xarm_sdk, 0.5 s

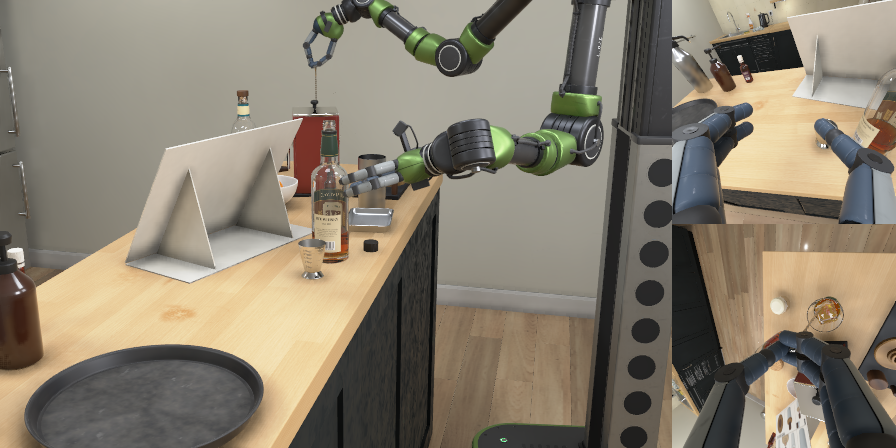R 721 -539 1253, 42 1 -91, -91 -2 -42, 0, tips 0 -4 144, 12 3 146, -12 3 146. L 524 449 1128, 94 0 -33, -9 -96 -26, 68, tips 0 43 145, 12 -42 147, -12 -42 146. Base. Camera 414 1875 1491, 10 -95 -29, -100 -10 -1
right.set_servo_cartesian([720.7, -538.6, 1253.1, -154.9, 0.1, -88.8])
right.set_gripper_position(0)
right.move_thumb(0.0, -3.8, 143.9)
right.move_index(11.5, 3.5, 145.7)
right.move_middle(-11.5, 2.9, 145.9)
left.set_servo_cartesian([523.5, 448.6, 1128.1, -142.3, -65.1, -40.2])
left.set_gripper_position(456)
left.move_thumb(0.0, 43.0, 145.3)
left.move_index(11.5, -41.9, 146.5)
left.move_middle(-11.5, -41.7, 146.5)
base.move(0.0, 0.0, 0.0)

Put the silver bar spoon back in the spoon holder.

right.set_servo_cartesian([723.1, -537.2, 1253.0, -155.0, 0.1, -88.9])
right.move_thumb(0.0, 1.2, 141.7)
right.move_index(11.5, -0.7, 143.6)
right.move_middle(-11.5, -2.3, 143.5)
left.set_servo_cartesian([524.4, 449.0, 1127.5, -142.6, -65.2, -40.0])
left.set_gripper_position(457)
left.move_thumb(0.0, 43.2, 145.3)
left.move_index(11.5, -43.2, 146.5)
left.move_middle(-11.5, -41.2, 146.4)
base.move(0.1, 0.1, 0.0)
